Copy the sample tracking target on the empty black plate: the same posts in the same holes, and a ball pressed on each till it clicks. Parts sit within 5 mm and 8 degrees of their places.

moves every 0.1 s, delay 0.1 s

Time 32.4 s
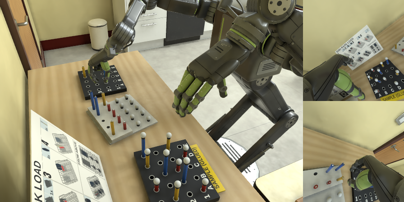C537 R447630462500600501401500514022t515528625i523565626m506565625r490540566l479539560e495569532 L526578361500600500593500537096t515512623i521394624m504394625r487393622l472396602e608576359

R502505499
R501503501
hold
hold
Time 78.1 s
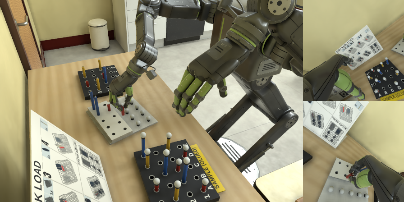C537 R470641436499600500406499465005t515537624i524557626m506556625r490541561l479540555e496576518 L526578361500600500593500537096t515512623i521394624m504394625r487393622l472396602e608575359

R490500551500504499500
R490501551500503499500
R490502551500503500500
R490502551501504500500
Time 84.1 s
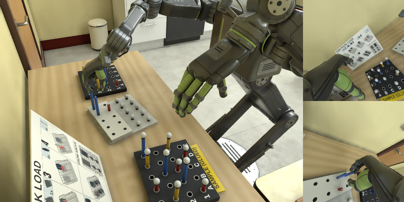C537 R444630446500600501401500513022t515528624i524565626m506565625r490540566l478539559e497573516 L526578361500600500593500537096t515512623i521394624m504394625r487393622l472396602e608576359

R499505498
R500503501
hold
hold
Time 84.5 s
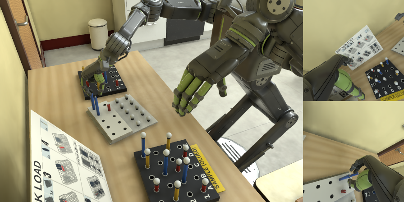C537 R443632444500600500401500514022t515528624i524565626m506565625r490540566l478539559e498575512 L526578362500600500593500537096t515512623i521394624m504394625r487393622l472396602e608576359

hold
hold
hold
R500499503
hold
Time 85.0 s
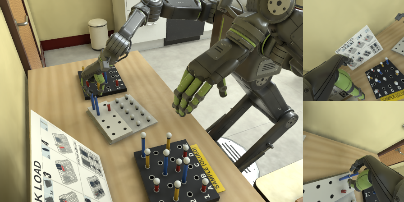C537 R443633444499600500401499514022t515528624i524565626m506565625r490540566l478539559e498575513 L526578361500600500593500537096t515512623i521394624m504394625r487393622l472396602e608576359

hold
hold
R501504501t500505500i500494500m500496500
R501509500
R500512500i500494500m500496500
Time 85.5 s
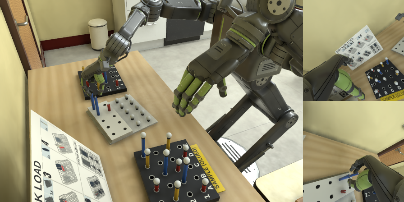C537 R443634444499600500401499514018t515530624i524563626m506564625r490540566l478539559e498576512 L526578361500600500593500537096t515512623i521394624m504394625r487393622l472396602e608576359

R500511501t500504500i500494500m500496500
R501509501t500504500i500494500m500496500
R501506501t500504500i500494499m500496500
R501503501t500504500i500494499m500495500
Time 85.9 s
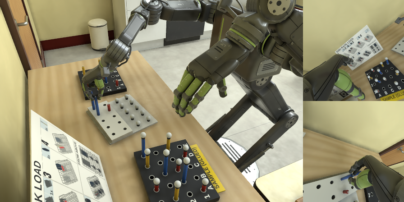C537 R443638444499600500401499514008t515534624i524556626m506559625r490540566l478539559e498578512 L526578361500600500593500537096t515512623i521394624m504394625r487393622l472396602e608576359

Rt500500499i500497500m501500500
Rt500504498i499499499m500499499r500500499l501500499
R501498502i499500499r500500497l501501498
R501489502t501506499i499499499m500498499l501500497
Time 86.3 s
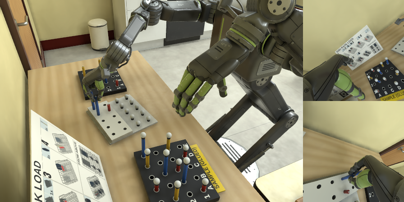C537 R443639444499600500401499514004t515536624i524553625m506558625r490540566l479539559e498579512 L526578361500600500593500537096t515512623i521394624m504394625r487393622l472396602e608576359

R500477502r500500497
R500462503t500504500r500501498l500500498
R499451505i499497499m500497499r500501498
R496446510
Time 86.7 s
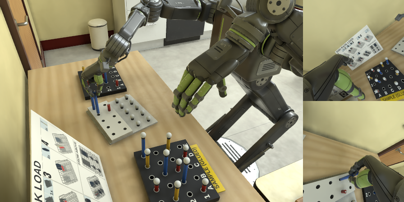C537 R443628445499600500401499514004t515537624i524554625m507558625r490540562l479539556e498572513 L526578361500600500593500537096t515512623i521394624m504394625r487393622l472396602e608576359

R494447516
R491454525
R488463533
R485476541
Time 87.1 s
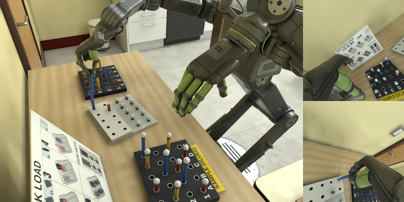C537 R440607452499600500401499514004t515536625i524553625m507558625r490541561l479540555e498562521 L526578361500600500593500537096t515512623i521394624m504394625r487393622l472396602e608576359

R482487547
R481496551
R480501553
R480503553
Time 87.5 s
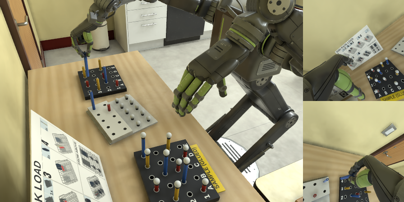C537 R432603472500600500401500514004t515536625i524553625m507557625r490541561l479540555e496562538 L526578361500600500593500537096t515512623i521394624m504394625r487393622l472396602e608576359

R481503553i500498500r500501499
R481503552
R480503553
R480503553
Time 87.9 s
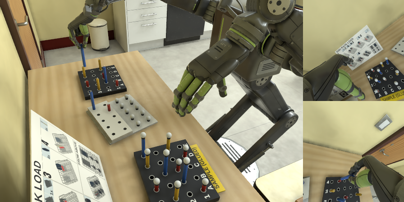C537 R424604492500600500401500514004t515536625i524553626m507558625r490541561l479540555e497564550 L526578361500600500593500537096t515512623i521394624m504394625r487393622l472396602e608576359

R481504553
R482510551
R482517548
R485528541e502513516
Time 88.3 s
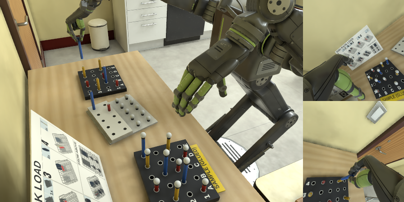C537 R415609516500600500401500514004t515536625i524553626m507558625r490542561l479540555e498569563 L526578362500600500593500537096t515512623i521394624m504394625r487393622l472396602e608576359

R489538532
R493543521
R497542512t501505498
R500531506
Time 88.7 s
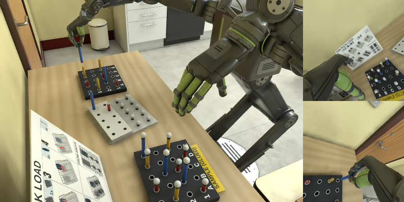C537 R410625528500600500401500514004t515536625i524553626m507558625r490542561l479540555e499576568 L526578362500600500593500537096t515512623i521394624m504394625r487393622l472396602e608576359

R501520502
R501510500
R501504500
R501501500
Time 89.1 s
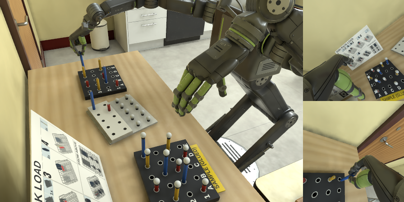C537 R409633529500600500401500514004t515537624i524553626m507558625r490542561l479540555e498579568 L526578362500600500593500537096t515512623i521394624m504394625r487393622l472396602e608576359

hold
hold
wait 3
R502498499
hold
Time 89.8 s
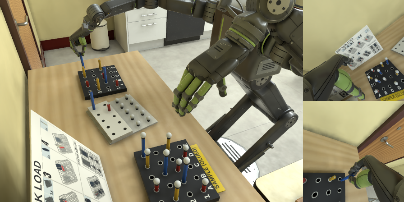C537 R409634529500600500401500514004t515537624i524553626m507558625r490542561l479540555e498579568 L526578362500600500593500537096t515512623i521394624m504394625r487393622l472396602e608576359

hold
hold
R500500500
R499501498
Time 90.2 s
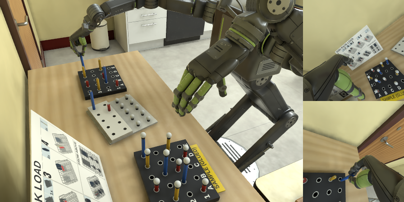C537 R410634529500600500401500514004t515537624i524553626m507558625r490542561l479540555e498579568 L526578362500600500593500537096t515512623i521394624m504394625r487393622l472396602e608576359

R499502496
R499502496
hold
R500501500
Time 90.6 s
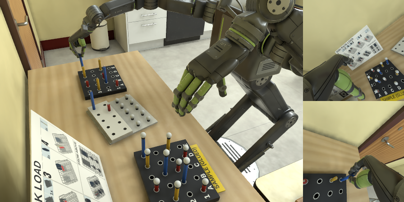C537 R409635527500600500401500514004t515537624i524553626m507558625r490542561l479540555e498579566 L526578362500600500593500537096t515512623i521394624m504394625r487393622l472396602e608576359

R500501501
R501502502
R501502502
R501502501
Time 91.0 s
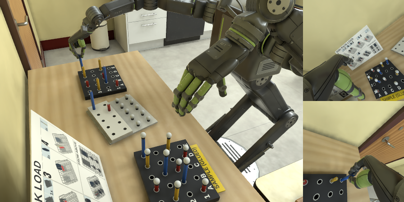C537 R409636527500600500401500514004t515537624i524553626m507558625r490542561l479540555e498580566 L526578362500600500593500537096t515512623i521394624m504394625r487393622l472396602e608576359

R501502501
R502502501
R503503501
R503504501
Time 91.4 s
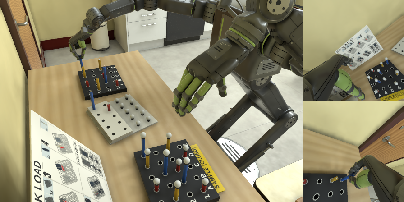C537 R409638528500600500401500514004t515537624i524553626m507558625r490542561l479540555e498581567 L526578362500600500593500537096t515512623i521394624m504394625r487393622l472396602e608576359

R502504501
R502502501
hold
hold
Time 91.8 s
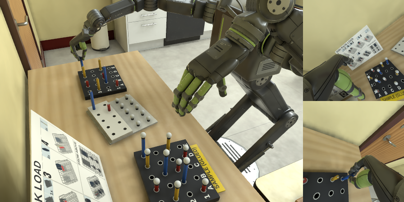C537 R409639528500600500401500514004t515537624i524553626m507558625r490542561l479540555e498581567 L526578362500600500593500537096t515512623i521394624m504394625r487393622l472396602e608576359

Rt500503499
Rt500502500i500499500m500499500
R501498500t500499500i500501500m500501500
R501497500t500498500i500503500m500503500
R501495500t500496500i501506501m500505500
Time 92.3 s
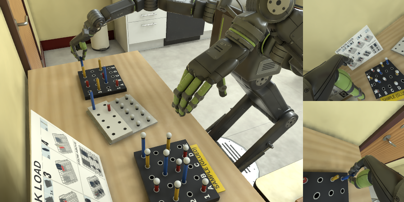C537 R409639528500600500401500514005t515536624i524553626m507558625r490542561l479540555e498581567 L526578362500600500593500537096t515512623i521394624m504394625r487393622l472396602e608576359

R501489500t500492500i500513500m500509500r500499502l500500501
R501482500t500494500m500505500r500499503l500500502
R503480495i499506499r500498503
R506481487r500500502l500500502
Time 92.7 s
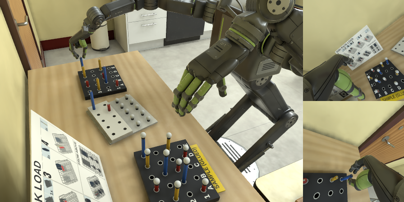C537 R409634528500600500401500514022t515529624i524565626m507566625r491541563l479540557e498579567 L526578362500600500593500537096t515512623i521394624m504394625r487393622l472396602e608576359

R511485474r500500502l500500502
R515490462
R517495454r500500502
R519498452
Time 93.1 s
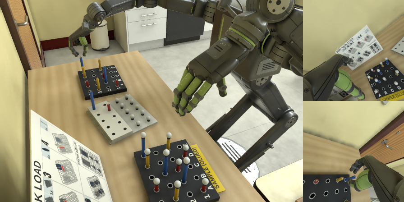C537 R413629517500600500401500514022t515528624i524565626m507565625r491540565l478539559e497576564 L526578362500600500593500537096t515512623i521394624m504394625r487393622l472396602e608576359

R519498451
R519498452e495493471
R519498452
R519498452
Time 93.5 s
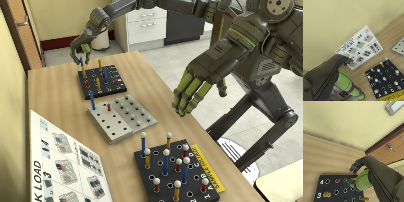C537 R421629496500600500401500514022t515528624i524565626m507565625r491540566l478540559e495574553 L526578361500600500593500537096t515512623i521394624m504394625r487393622l472396602e608576359

R519498452
R519499452
R519499452
R518500453
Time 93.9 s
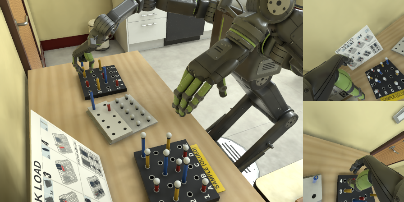C537 R429628475500600500401500514022t515528624i524565626m507565625r491540566l478540559e494573538 L526578361500600500593500537096t515512623i521394624m504394625r487393622l472396602e609576359

R517503458
R515505465
R510507478
R505507490
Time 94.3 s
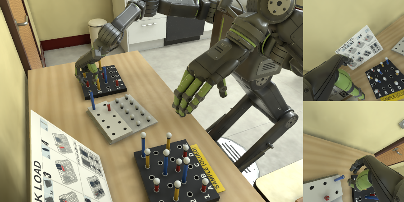C537 R436630456500600500401500514022t515528624i524565626m507565625r491540566l478540559e495574523 L526578361500600500593500537096t515512623i521394624m504394625r487393622l472396602e609576359

R502506498
R501504501
hold
hold
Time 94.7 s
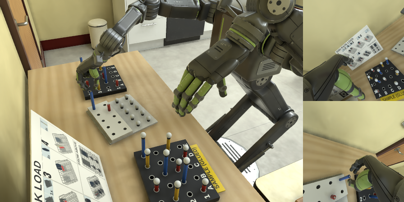C537 R437633453500600500401500514022t515528624i524565626m507565625r491540566l478540559e495576520 L526578362500600500593500537096t515512623i521394624m504394625r487393622l472396602e608575359

hold
hold
hold
R500499503
hold
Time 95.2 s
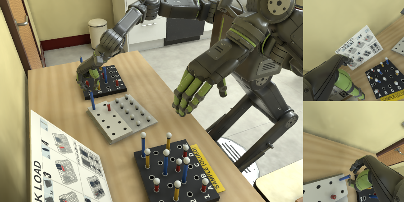C537 R437633453500600500401500514022t515528624i524565626m507565625r491540566l478540559e495576520 L526578361500600500593500537096t515512623i521394624m504394625r487393622l472396602e609575359

hold
hold
R501503501t500505500i500494500m500495500
R501508501
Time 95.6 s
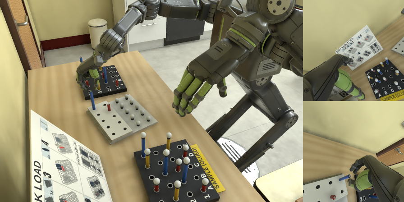C537 R437633454499600500401499514021t515529624i524564626m507565625r491540566l478540559e495576520 L526578361500600500593500537096t515512623i521394624m504394625r487393622l472396602e608575359

R501512502i500494500m500495500
R501511502t500504500i500494500m500495500
R501509502t500504500i500494500m500495500
R501505501t500504500i500494500m500495500
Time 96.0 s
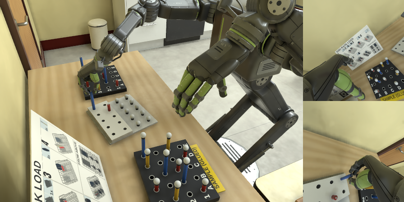C537 R437638454499600500401500514008t515535624i524556626m507558625r491540566l478540559e495579520 L526578361500600500593500537096t515512623i521394624m504394625r487393622l472396602e608575359

R501502501t500504500i500494499m500495500
Rt500503499i499498499m500499499
Rt500505498i499498499m499499499r499500498l501500499
R500499501i499499499r500500497l501500498
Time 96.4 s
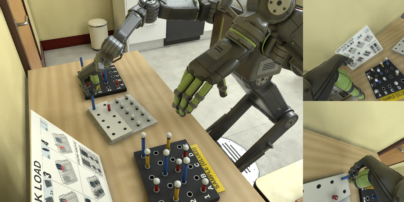C537 R437639454499600500401499514005t515535625i524554626m507556626r491540566l478540559e495579520 L526578361500600500593500537096t515512623i521394624m504394625r487393622l472396602e608575359

R500491501
R500482502r500500497l500500498
R499472507500501500500
R496468514500503500500
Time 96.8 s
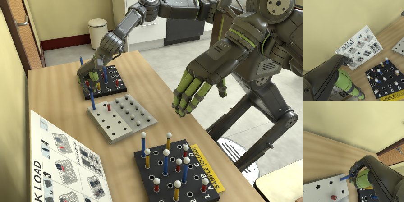C537 R437633454500600500401500514004t515536624i524554626m506556625r490540562l479540556e495576521 L526578361500600500593500537096t515512623i521394624m504394625r487393622l472396602e608575359

R491472526500505500500t500503499r500501498l500501499
R488480537500506500500
R485489545500507500500
R485494548500508500500
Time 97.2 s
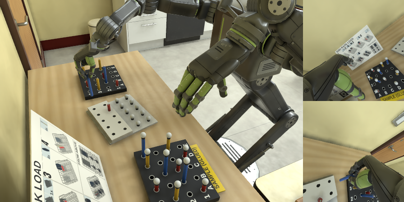C537 R432624468499600500403499523004t515536624i524554625m506556625r490541561l478541555e494571531 L526578361500600500593500537096t515512623i521394624m504394625r487393622l472396602e608575359

R488497550500508499500
R492497551500509500500
R496497552500509500500
R499498552500509500500
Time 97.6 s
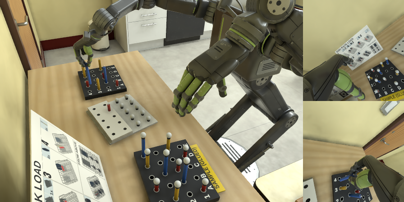C537 R428623487500600500406500534004t515536624i524554625m506556625r490541561l478541555e494571542 L526578361500600500593500537096t515512623i521394624m504394625r487393622l472396602e609576359

R501502550500508500500
R502507547501507500500
R502515536501505500500
R502521523500504499500
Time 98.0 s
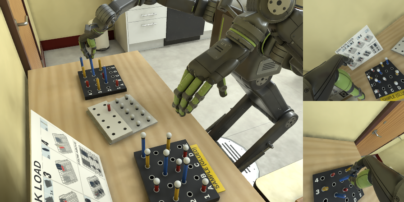C537 R428627509499600500411499545004t515536624i524554625m506556625r490541561l478541555e497572559 L526578362500600500593500537096t515512623i521394624m504394625r487393622l472396602e609576359

R501519511
R501513504500501500500
R501508501
R501504501
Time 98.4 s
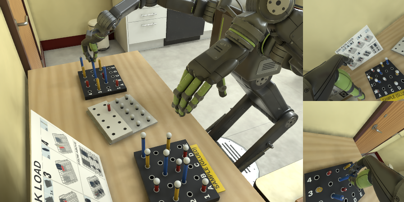C537 R428634511500600500411500547004t515536624i524554625m506556625r490541561l478541555e496575561 L526578361500600500593500537096t515512623i521394624m504394625r487393622l472396602e608576359

R501501501
hold
hold
hold
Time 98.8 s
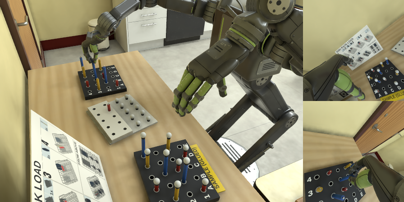C537 R428634512500600500412500547004t515536624i524554625m506556625r490541561l478541555e496575561 L526578362500600500593500537096t515512623i521394624m504394625r487393622l472396602e609576359

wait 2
R501499500
hold
R501499500
hold
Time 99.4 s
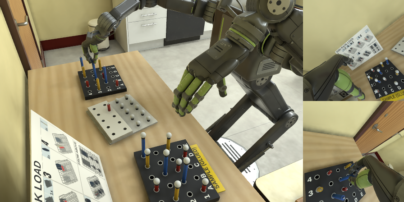C537 R428634511500600500411500547004t515536624i524554625m506556625r490541561l478541555e496575561 L526578361500600500593500537096t515512623i521394624m504394625r487393622l472396602e609576359

hold
hold
R499500502
R497501503
R497503503
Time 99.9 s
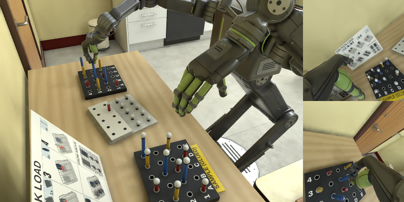C537 R427635512500600500411500547004t515536624i524554625m506556625r490541561l478541555e496575561 L526578361500600500593500537096t515512623i521394624m504394625r487393622l472396602e609576359

R498502502
R500502502
R501502501
R501502501
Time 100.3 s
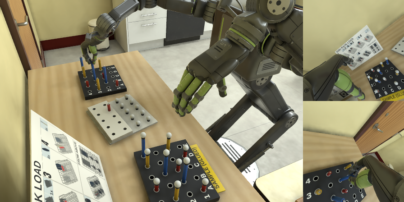C537 R426636512500600500412500547004t515536624i524554625m506556625r490541561l478541555e496576561 L526578361500600500593500537096t515512623i521394624m504394625r487393622l472396602e609576359

R501501501
R501502502
R501502502
R501503500
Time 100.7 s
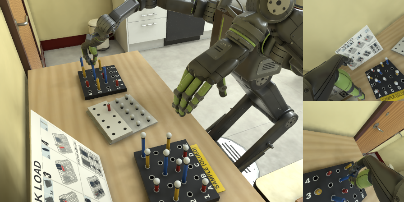C537 R426637512500600500411500547004t515536624i524554625m506556625r490541561l478541555e496576561 L526578361500600500593500537096t515512623i521394624m504394625r487393622l472396602e609576359

R502503499
R503503498
R503503499
R502503499
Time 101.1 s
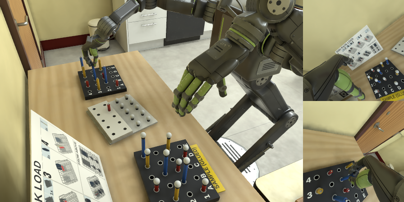C537 R427639511500600500411500547004t515536624i524554625m506556625r490541561l478541555e496577560 L526578361500600500593500537096t515512623i521394624m504394625r487393622l472396602e609576359

hold
R501500501
hold
R501499501
Rt500503500m500498499
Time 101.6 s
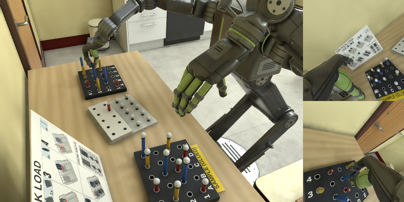C537 R427640511500600500411500547004t515536624i524554625m506556625r490541561l478541555e496577560 L526578362500600500593500537096t515512623i521394624m504394625r487393622l472396602e609576359

Rt500501500i500499500m500499500
R501498501t500499500i500501500m500501500
R501497501t500498500i500503500m500503500
R501497501t500496500i500505500m500505500
R501491501t500492500i500511500m500509500r500500502l500500501
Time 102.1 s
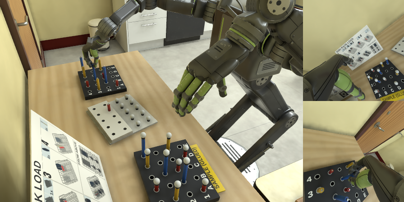C537 R427639511500600500411500547008t515534624i524556625m506558625r490541561l478541555e496577560 L526578361500600500593500537096t515512623i521394624m504394625r487393622l472396602e609576359

R501484500t500495500i500509500m500507500l500499503
R502480497r500500503
R504482492l501499503
R509489480r500500502l500500501e498491486
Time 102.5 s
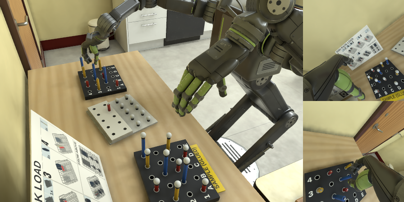C537 R428634511500600500412500547022t515528624i524565625m506566625r490541563l478540558e496575560 L526578362500600500593500537096t515512623i521394624m504394625r487393622l472396602e609576359

R515497467r500500502l500500501
R519504459
R520508455r500499501
R521510454r500499501
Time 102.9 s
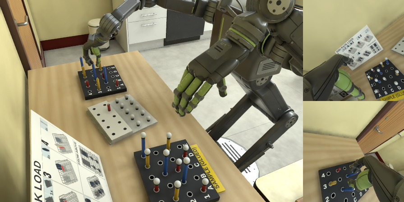C537 R434633496500600500412500547022t515528624i524566625m506566625r490541565l478540559e494573549 L526578361500600500593500537096t515512623i521394624m504394625r487393622l472396602e608576359

R521510454
R521509455
R522510454
R521510454
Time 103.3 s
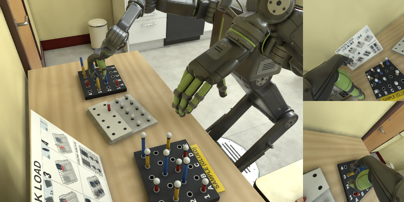C537 R443638475500600500411500547022t515528624i524566625m506566625r490540566l478540559e493576532 L526578361500600500593500537096t515512623i521394624m504394625r487393622l472396602e608576359

R521511455
R519512459
R516513465
R511512476
